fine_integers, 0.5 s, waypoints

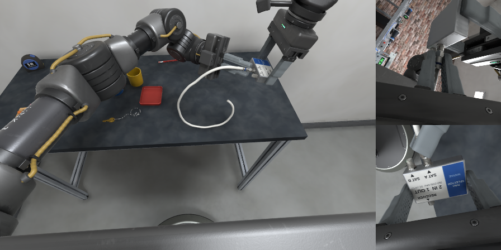R 490 -228 1044, -1 21 -98, 100 0 -1, 74. L 487 -172 1051, -66 -75 7, 35 -22 91, 10. Camera 122 -4 1342, 57 -3 -82, -6 -100 0
49013,-22817,104399,-21088,-21023,-2198,7418,48699,-17163,105061,15512,-2416,-9113,1042

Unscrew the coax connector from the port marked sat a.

49033,-22733,104568,-21118,-21008,-2196,6457,48699,-17166,105061,15530,-2440,-9103,2542
